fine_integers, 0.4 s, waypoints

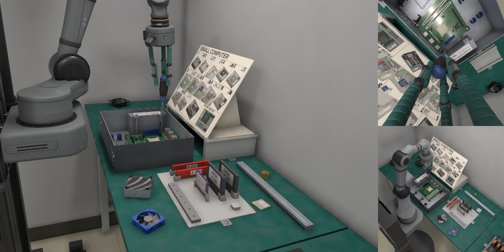R 457 209 232, 9 6 -99, -100 -2 -9, 36. Base. Camera 102 -894 491, 37 86 -35, 93 -37 5
45668,20892,23207,-21675,21251,-354,3564,0,0,0

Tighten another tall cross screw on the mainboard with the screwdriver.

47369,22202,22051,-26767,14296,-1224,23,0,-14,0
